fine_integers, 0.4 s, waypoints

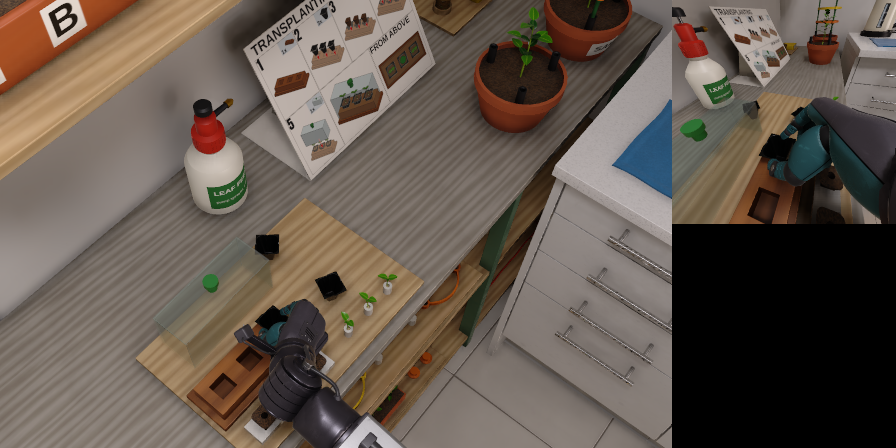R 784 -211 93, 62 -7 -78, -10 -99 0, 16, tips 15 20 122, 15 70 123, 7 34 79, -8 30 71, -18 31 64. Base. Camera 392 208 1240, 30 -46 -84, -83 -55 0
78353,-21064,9316,29262,-1536,10339,1630,1462,2035,12228,1509,6967,12302,676,3363,7891,-824,2980,7090,-1759,3092,6358,0,0,0

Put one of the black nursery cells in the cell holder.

78372,-21047,6542,29288,-1431,10353,128,1475,2495,12126,1529,6547,12295,673,3402,8004,-825,2981,7255,-1667,3100,6514,-8,21,-2
